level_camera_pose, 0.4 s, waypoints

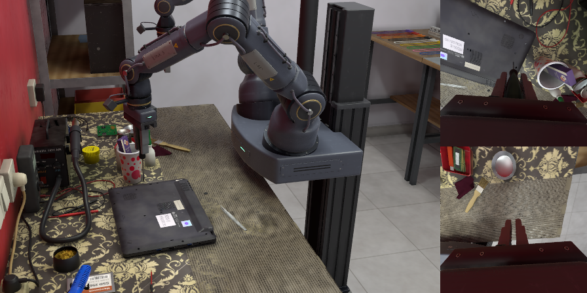R -186 514 1837, 0 100 0, -24 0 97, 8. L -213 598 1331, 1 100 0, -56 1 83, 26. Base. Camera 747, 0 41 91, 100 -1 0
R453629709500600500476500597008 L447649583501600500444501583026 B500500500

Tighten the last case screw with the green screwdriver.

R453629709500600500476500597009 L445649581500600500400500507000
